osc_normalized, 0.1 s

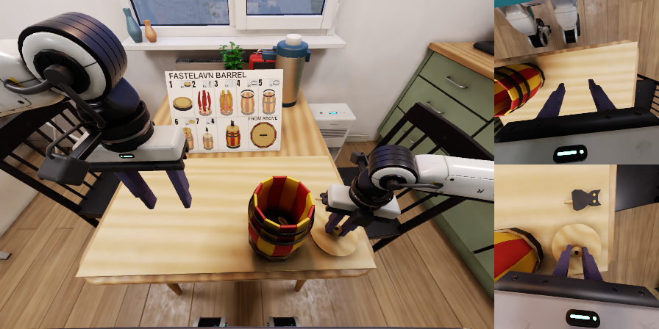R 349 -242 43, 0 0 -100, -23 -97 0, 26. L 337 154 216, 0 0 -100, -3 100 0, 60. Base. Head 0 49. Camera 148 0 539, 66 0 -75, 0 -100 0

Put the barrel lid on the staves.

[0.000, 0.000, 0.075, 0.000, 0.001, -0.028, 1.00, 0.000, 0.000, 0.000, 0.000, 0.000, 0.000, 0.06, 0.000, 0.000, 0.000, 0.000, 0.000]
